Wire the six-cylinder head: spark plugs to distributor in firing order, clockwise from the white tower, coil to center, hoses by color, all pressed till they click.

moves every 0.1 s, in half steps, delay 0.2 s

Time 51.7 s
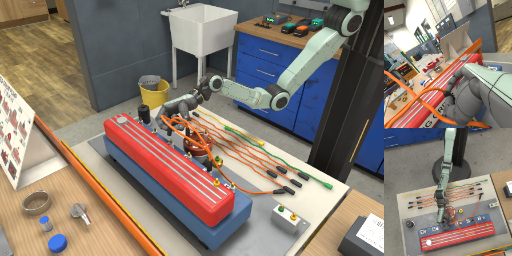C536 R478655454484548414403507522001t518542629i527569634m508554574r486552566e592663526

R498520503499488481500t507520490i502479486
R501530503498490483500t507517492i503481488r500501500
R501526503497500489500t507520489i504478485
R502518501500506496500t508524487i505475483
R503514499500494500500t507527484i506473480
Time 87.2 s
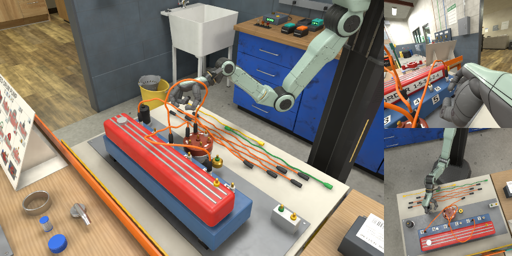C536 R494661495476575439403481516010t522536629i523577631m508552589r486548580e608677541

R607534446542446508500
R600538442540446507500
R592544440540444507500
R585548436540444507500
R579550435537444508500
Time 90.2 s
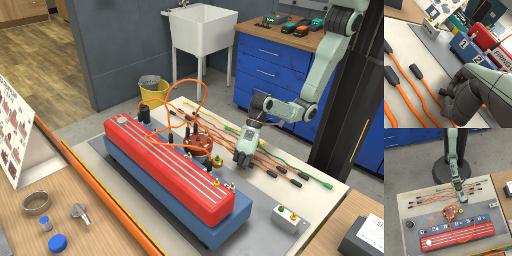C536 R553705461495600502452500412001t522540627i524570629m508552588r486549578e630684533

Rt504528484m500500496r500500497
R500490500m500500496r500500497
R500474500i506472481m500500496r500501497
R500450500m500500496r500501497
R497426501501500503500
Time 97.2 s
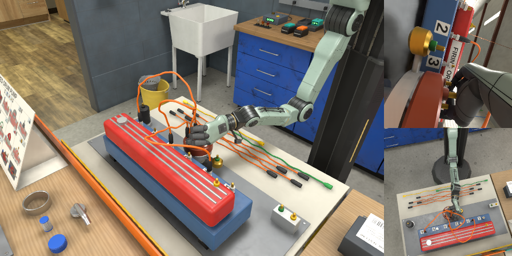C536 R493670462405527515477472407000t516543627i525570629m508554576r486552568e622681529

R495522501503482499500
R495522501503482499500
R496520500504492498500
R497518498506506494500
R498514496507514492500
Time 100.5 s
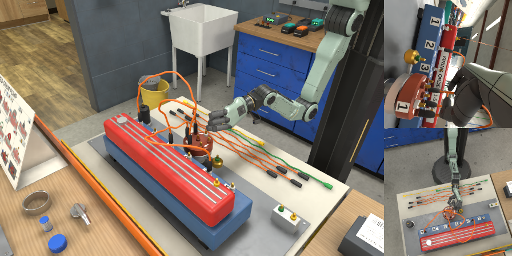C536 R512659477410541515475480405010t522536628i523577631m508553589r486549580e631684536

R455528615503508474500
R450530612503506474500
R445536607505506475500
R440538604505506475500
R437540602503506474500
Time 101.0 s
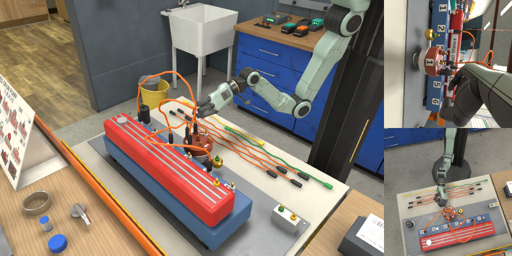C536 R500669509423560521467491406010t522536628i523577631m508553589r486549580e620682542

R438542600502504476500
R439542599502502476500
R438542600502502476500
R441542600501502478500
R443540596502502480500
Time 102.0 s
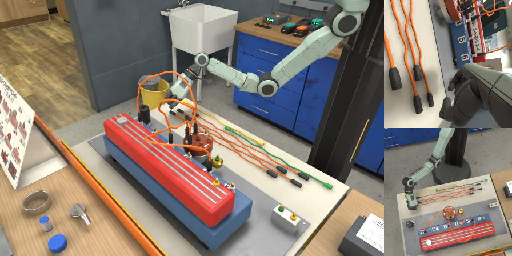C536 R471691559453585525463507407010t522536628i523577631m508553589r486549580e587662561

R501498498
hold
R498504499t500498500i500501500
R498514499
R498526499
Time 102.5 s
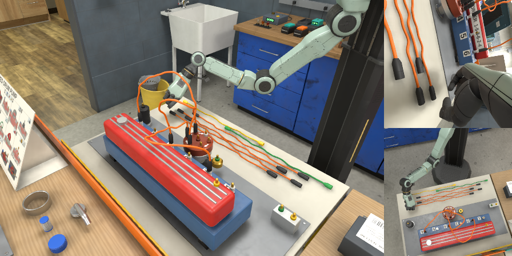C536 R471691559453585526463508407010t522536628i523577631m508553589r486549580e586661561

R500540500499498497500
R500550500
R497546501
R500536500
R500524500
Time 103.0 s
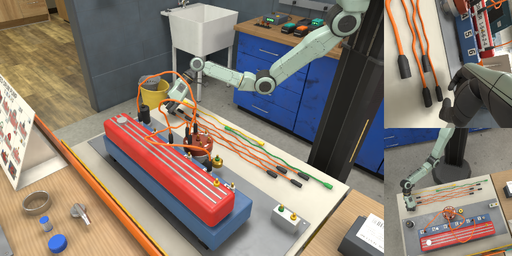C536 R470702559454585525464508407012t522534628i523578631m508553589r486549580e587662561

R500516500t500502501i500498500
R500508500t500505500i501495500
hold
Ri501495500
Rt500498500i499500500
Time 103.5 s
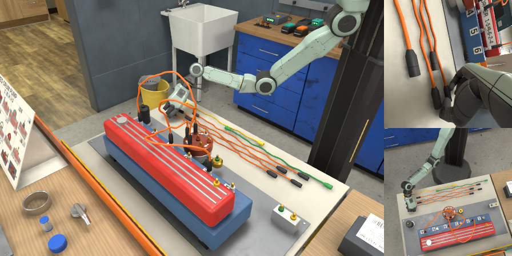C536 R470706559454585525464508407007t522537629i524575630m508553589r486549580e588663561

Rt500501498i500497498m500500499r500500498
Rt501505497i501494497m500500496r500500496
Rt501509496i502490496
R500498500t500507498i501493498m500500496r500500496
R502488501t500506498m500500496r500500497
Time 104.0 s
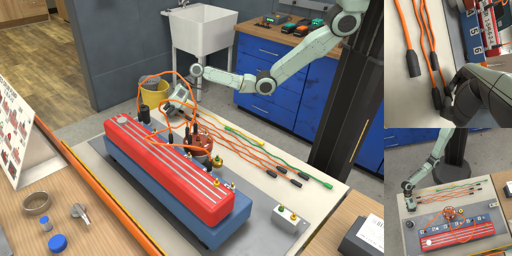C536 R470706559454585525464508407004t523539627i525571629m508553586r486549577e588663561

R500478500499494502500t500505498i500497499r500500497
R500480500494480506500t500503499i500499500m500500496r500501497
R499488502491470508500m500500496r500501497
R501504503492468507500i500498499r500501497
R499514502493472505500t501504498i501496498m500500497r500501497
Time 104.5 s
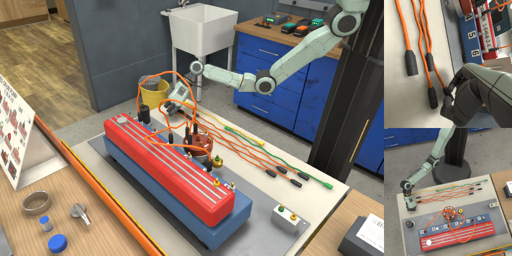C536 R470702559450584518473505404004t522539628i524571630m508553581r486549572e587661563

R500518500495484504500t501503499i501497499m500501497r500501497
R500516500t500502499i500498499m500500498r500500499
R502512501t500501500i500499500m500500501r500500501
R502506501t499500500i500501500r500499502
R500508500t500499500i500501500m500500502
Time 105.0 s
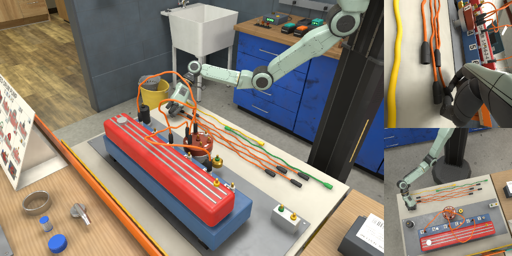C536 R470706558444583506489500401004t523539628i524572630m508553576r486550569e585659566

R501512498
hold
hold
R503508499t500503500i500499501m500499511r500499509
R503506499t501510497i501493498m500499508r500499507
Rt502518492i503486493m500500503r500500502
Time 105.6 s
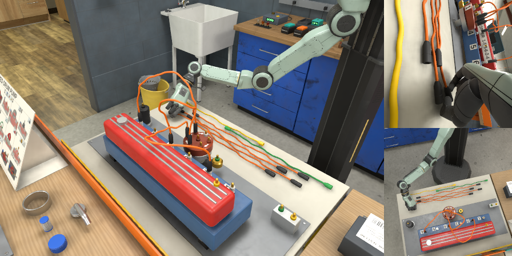C536 R470706559444583506489499401005t523538628i524572629m508553579r486549571e585659566

R500508500t503525487i505478487m500500496r500500497
R500508500t504527484i505476485
Rt504529482i505474483m500500496r500500497
Rm500500496r500501497
Rt505530481i506473483r500501497
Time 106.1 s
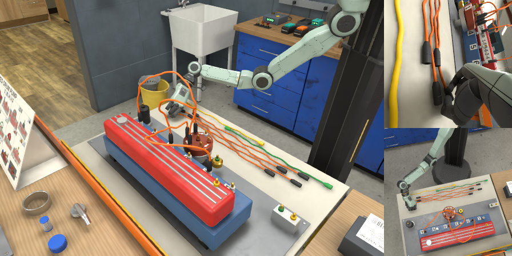C536 R470706558444583506489499401001t522541628i524571629m508552583r487548574e585659566

Rm500500496r500501497
hold
R500494500t506530480i506473482m500501498r500501497
R500476500
R497442501497504498500m500502499r500502498
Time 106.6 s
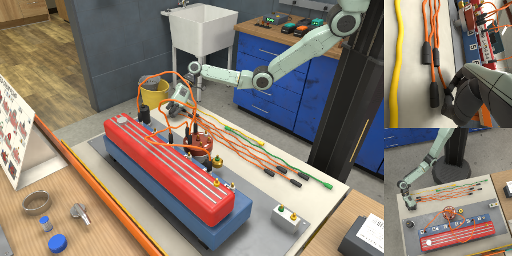C536 R470706558444583506489499401001t521541629i524571630m508552577r486550569e585659566

R498412499491510495500
R496418495481524489500t506528481i506475483
R491446492469538482500t506530479i506473481
R489464491463546481500
R489468491461548480500
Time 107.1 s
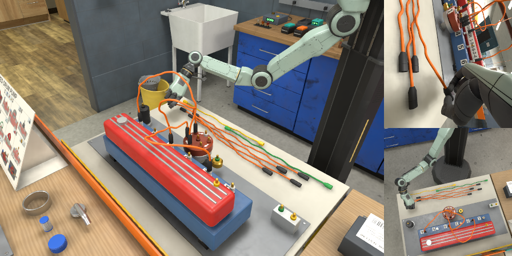C536 R470689558450587504475490404002t521541629i524571630m508554576r486552567e583657567

R489468491458548481500
R489466491458546481500
R491468492458546481500
R489470491457546482500
R489470491457546482500
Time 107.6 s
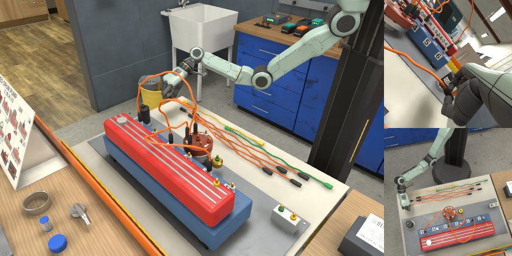C536 R467680555466593487433467434002t521541629i524571630m508554576r486552567e584659566

R487468490454544483500
R487468490454544483500
R488470493454544483500
R486472492453542485500
R485470489452540487500
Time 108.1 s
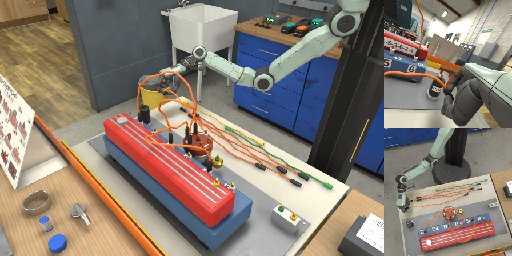C536 R464671551471587461408463485002t521542629i524571630m508554576r486552567e587661565

R485472489451540486500
R487472490451542486500
R486472492451540486500
R484472491451538488500
R469482478459532490500
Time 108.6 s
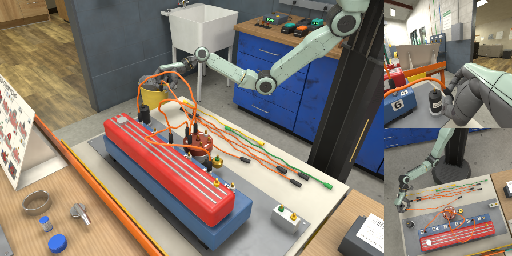C536 R460663548462568437408481535002t521542629i524571630m508554576r486552567e589664561

R445494455472524493500
R430504441483514497500
R428514440
R444516454
R465514473
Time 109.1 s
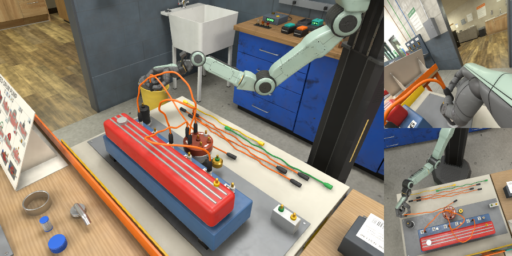C536 R444660536451551429418500557002t521542629i524571630m508554576r486552567e581657555

R485510487
hold
hold
Rt507527482i505477484m500500499
Rt506523486i504480488m500501497r500501498
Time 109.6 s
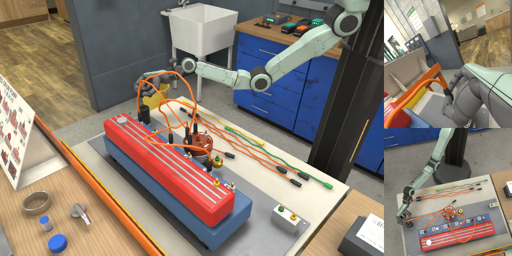C536 R439662532451552430418500557002t521542629i524571630m508554576r486552567e578654553

Rt506519489i503483491
R500500500t504515491i502487493
Rt504514492i501488494m500499501
Rr500500501
hold
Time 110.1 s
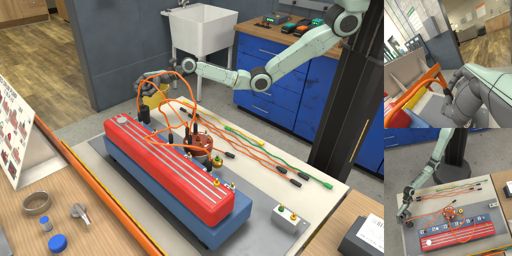C536 R439663532451552430418500557003t522541628i524571630m508555573r487553565e578654553

hold
hold
R500510500500500504500
R500520500499500509500
R502530501499500509500t504516491i502487493m500500501r500499501
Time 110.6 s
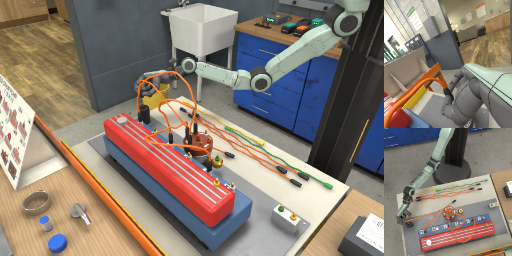C536 R439663532450551430418499557002t522541628i524571630m508554574r486553566e578654553

R502530501500502507500t504520489i503484491
R501528498501506503500t505522487i504481489
R501518498500508500500t506525485i505479487m500500501
R501512498500496500500t506528482i506476484
R498510499499486502500t505525485i504479487m500500499r500501499
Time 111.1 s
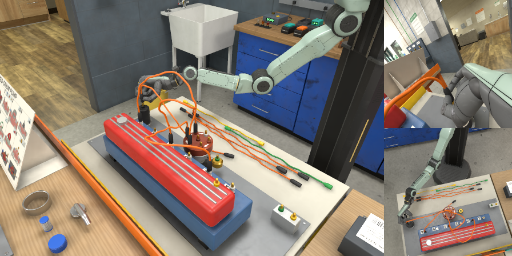C536 R439670532446549431420495559002t522541628i524571630m508554575r487552567e581657552

R497512501498496503500t504521488i503483490m500501498r500501498
R500514500500510504500t504519489i503484491
R499510497500510504500t503522487i502481489m501500500r499500500
Rt503525485i498479486m500499501r500500501
R496506500500502500500t505527484i499477484
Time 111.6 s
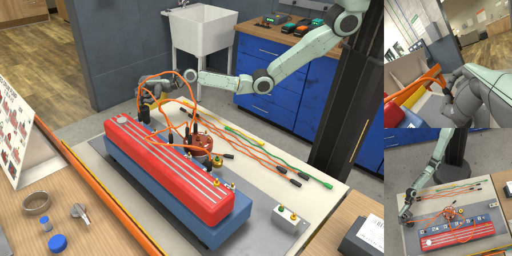C536 R440672532445547431420492559002t524541628i532569629m508555574r486552566e582658552

Rt506530481i505474482m500500501
Rr500499501
Rt505530480
hold
hold
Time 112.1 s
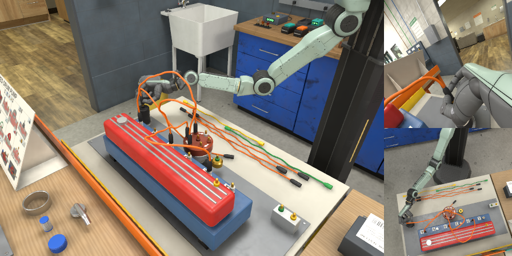C536 R439672532443546432421491560002t524541628i524570630m508554575r486552567e582658552

hold
hold
R501512498496496502500
R499516497493490508500
R499520497493490512500
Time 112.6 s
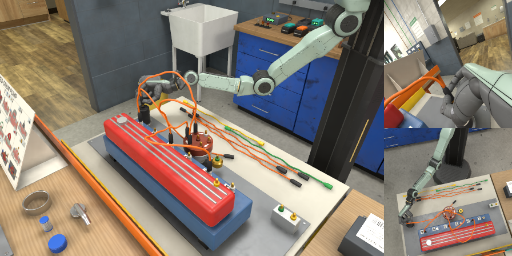C536 R439672532443545431420491559002t524542628i524570630m509554575r486552567e582658552

R498522499493490512500
R498524499495498509500
R499520497497512505500
R500522496499518502500
R499526495499520502500
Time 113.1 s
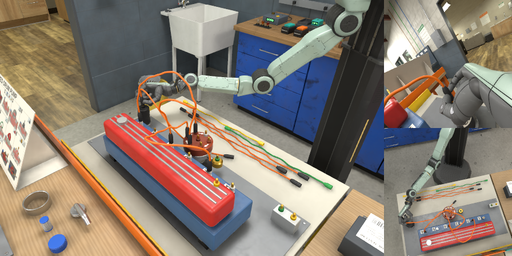C536 R439673532441536428420486558001t526542628i524570629m509554575r486552567e583659553

R497526494
R497526494498496499500
R497526494499484497500
R499526495501482498500
R499526495501482498500t500529481i506475483
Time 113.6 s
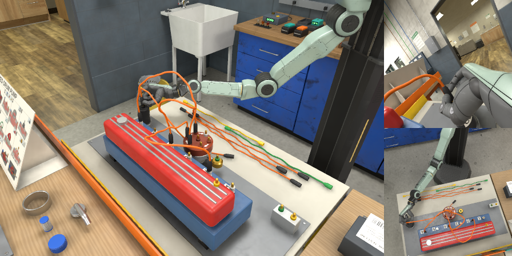C536 R438673532436534431424484563001t527542628i524570629m509554575r486552567e583659552

R499526495499482497500
R499526495499482497500
R499526495499482497500
R499526495499488497500
R500526493499500497500
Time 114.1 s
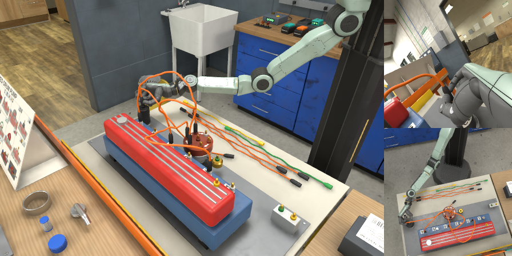C536 R439674532448534422415484550001t527542628i524570629m509554575r486552567e578654556

R500518493501510498500
R500520493499514497500
R500520493498514499500
R499520495498514499500
R499520495499516497500
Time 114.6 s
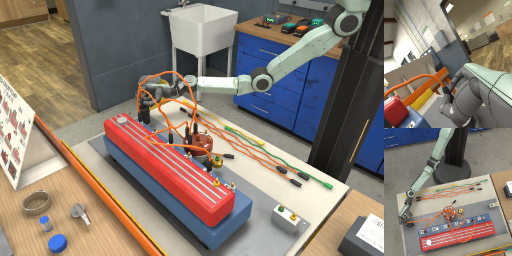C536 R439674532444534424417484554001t526542628i524570629m509554575r486552567e581657554

R499520495501516498500
R499520495501516498500
R497520494499514497500
R496520495499504497500
R496520495498492499500
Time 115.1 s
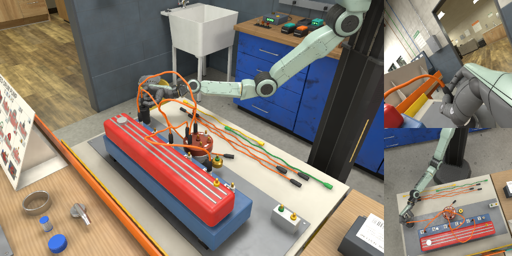C536 R439674532433534434427484566001t526542627i524570629m509554575r486552567e585661550

R495520497499486497500
R496520495501486498500
R496520495501484498500
R496520495499484497500
R496520495499484497500
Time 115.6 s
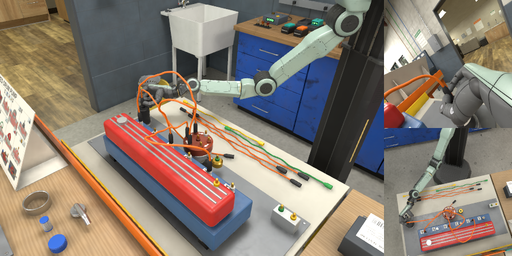C536 R439674532439534428421484559001t526542628i524570629m509554575r486552567e582658553

R497520494499482497500
R497520494499484497500
R499518495500494496500
R500514496502508492500
R500512496502514492500
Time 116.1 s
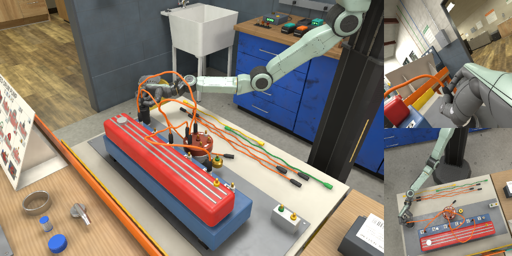C536 R439674532448534421414484549001t526542628i525570629m509554575r486552567e579655556

R500510496501516491500
R502504497500512493500
R501498498501506494500
R500494500
hold
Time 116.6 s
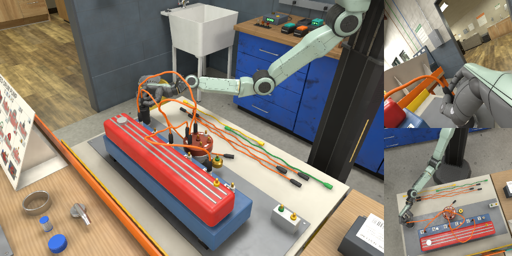C536 R439674532442538428420488558001t525542628i524570629m509554575r486552567e583659553

Rt502526484i505476484r500501499
Rt502524486i505478486
Rt503527483i506476484
Rt503529481i506474481
Rr500499501
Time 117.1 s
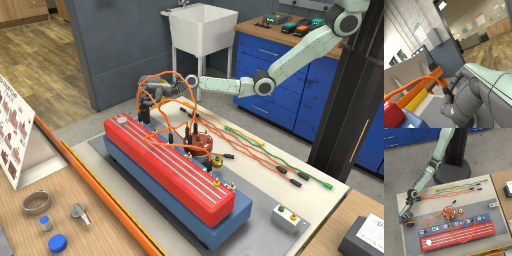C536 R439674532442539428420489559001t524542628i524570630m509554575r486552567e583659553

hold
Rt503523487i505479487
Rt501508496i502492496r500501499
Rt500499500i500499500r500501499
Ri500501500
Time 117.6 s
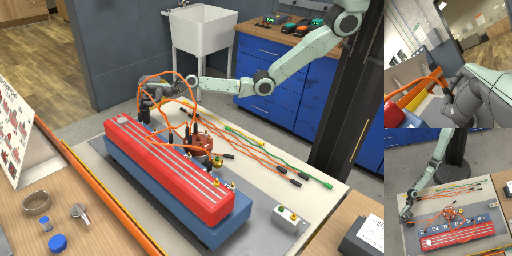C536 R439674532442539428420489559002t524541628i524570630m509554575r486552567e583659553

Rt501500500
Rt501500499i500501499
Rt501498499i500503499
Rt500496500i499505500m500499504r500498504
Rt499496500i499505501m500499507r500498506
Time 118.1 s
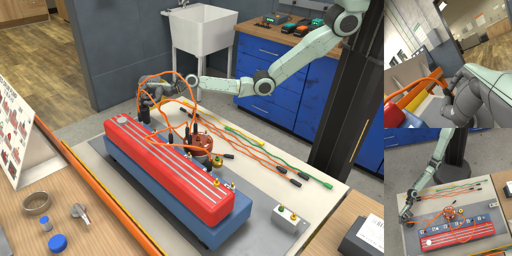C536 R439673532442539428420489559007t524538628i524574629m509554575r486552567e583659553

R502502501m499500508r500499506
R503500502t499500500i500501500m499500507r500499507
R507492508m500500506r500499506
R515482518m500500503r500498505
R536470530m500500502r500499504
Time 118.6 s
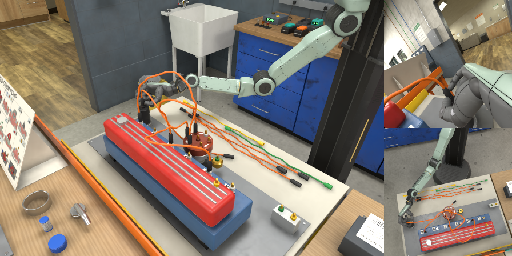C536 R439673532442539428420489559011t523535628i523578630m508553585r486550576e583660553

R556462539m500500502r500499502
R570462538504496500500
R589470521512486503500
R602486494521474503500m500499501
R603506458532460505500m500499501
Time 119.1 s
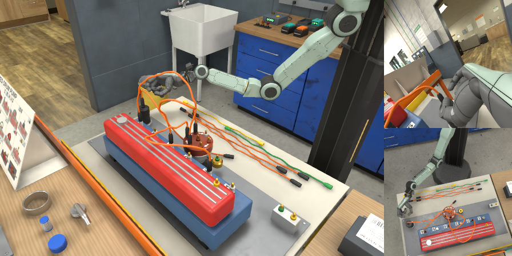C536 R456664541445542428418486555011t523536628i524578630m508553588r486548580e596669557

R601522429540450507500
R598528418543446509500
R598530418543446509500
R599530421541444510500
R599532421541442510500
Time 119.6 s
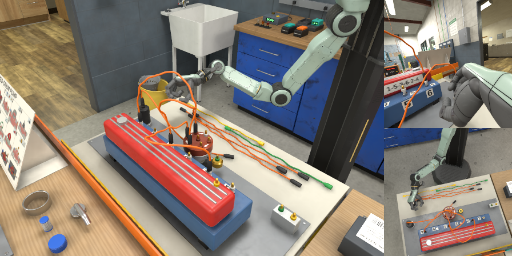C536 R485670524471567431406468509010t523536628i524578630m508552589r486548579e608677555

R596530421540442511500
R594532420540442511500
R594530420537442512500
R592530419535442511500
R588532419535442511500
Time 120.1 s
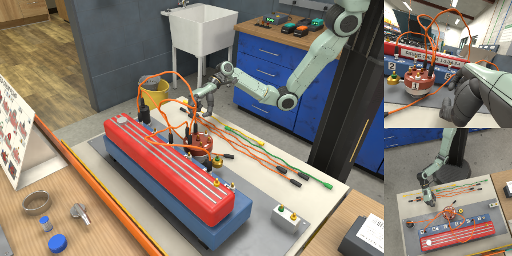C536 R512679504493588452421466449010t523536628i524578630m508552589r486548579e613679550

R585532417537442512500
R579532411535440511500
R566530413532444509500
R545522429527456506500
R527514453517472503500
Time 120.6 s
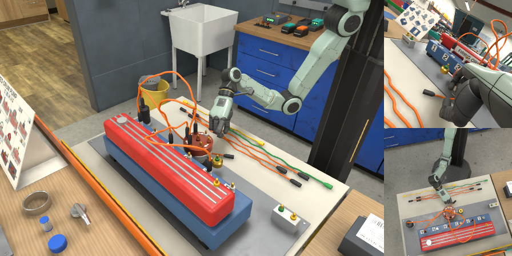C536 R534688482500599483463484409010t523536628i524578630m508552589r486548579e613679540

R513506477506486501500
hold
hold
hold
R496514495
